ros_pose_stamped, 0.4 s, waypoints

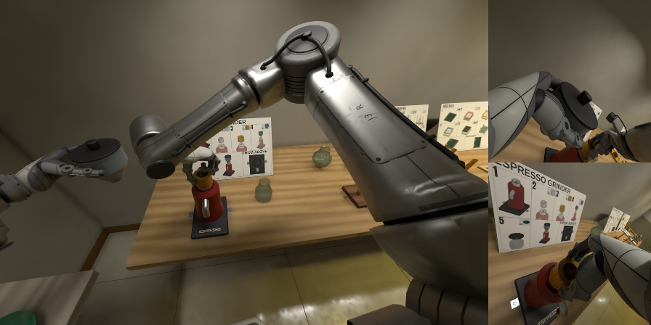R 562 32 220, 0 0 -100, 54 -84 0, 56, tips 12 13 134, 27 85 135, 7 86 135, -11 47 60. L 563 280 338, 15 -98 -15, -99 -15 0, 98, tips 9 6 133, 25 -109 135, 7 -107 135, -11 -107 132. Base. Head -13 39. Camera 138 -16 608, 76 -17 -63, -22 -98 0
right_pose: {position: {x: 0.5624, y: 0.0324, z: 0.2201}, orientation: {x: -0.959, y: -0.284, z: 0.000, w: 0.001}}
right_gripper: {position: 0.0559}
right_thumb: {thumb_x: 0.0125, thumb_y: 0.0133, thumb_z: 0.1341}
right_index: {index_x: 0.0268, index_y: 0.0851, index_z: 0.1354}
right_middle: {middle_x: 0.0070, middle_y: 0.0857, middle_z: 0.1346}
right_ring: {ring_x: -0.0111, ring_y: 0.0470, ring_z: 0.0601}
left_pose: {position: {x: 0.5631, y: 0.2799, z: 0.3381}, orientation: {x: 0.575, y: -0.493, z: 0.496, w: 0.425}}
left_gripper: {position: 0.0977}
left_thumb: {thumb_x: 0.0094, thumb_y: 0.0060, thumb_z: 0.1334}
left_index: {index_x: 0.0251, index_y: -0.1090, index_z: 0.1347}
left_middle: {middle_x: 0.0067, middle_y: -0.1069, middle_z: 0.1354}
left_ring: {ring_x: -0.0110, ring_y: -0.1067, ring_z: 0.1318}
base: {forward: 0.0000, left: 0.0000, turn_left: 0.000}
head: {pan: -0.220, tilt: 0.682}

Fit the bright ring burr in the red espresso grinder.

right_pose: {position: {x: 0.5625, y: 0.0332, z: 0.2201}, orientation: {x: -0.958, y: -0.285, z: 0.002, w: 0.000}}
right_gripper: {position: 0.0649}
right_thumb: {thumb_x: 0.0114, thumb_y: 0.0088, thumb_z: 0.1342}
right_index: {index_x: 0.0266, index_y: 0.0919, index_z: 0.1355}
right_middle: {middle_x: 0.0070, middle_y: 0.0917, middle_z: 0.1350}
right_ring: {ring_x: -0.0111, ring_y: 0.0460, ring_z: 0.0631}
left_pose: {position: {x: 0.5632, y: 0.2806, z: 0.3381}, orientation: {x: 0.575, y: -0.493, z: 0.496, w: 0.425}}
left_gripper: {position: 0.0828}
left_thumb: {thumb_x: 0.0064, thumb_y: -0.0380, thumb_z: 0.1334}
left_index: {index_x: 0.0236, index_y: -0.0889, index_z: 0.1377}
left_middle: {middle_x: 0.0060, middle_y: -0.0885, middle_z: 0.1345}
left_ring: {ring_x: -0.0099, ring_y: -0.1008, ring_z: 0.1327}
base: {forward: 0.0000, left: -0.0001, turn_left: 0.000}
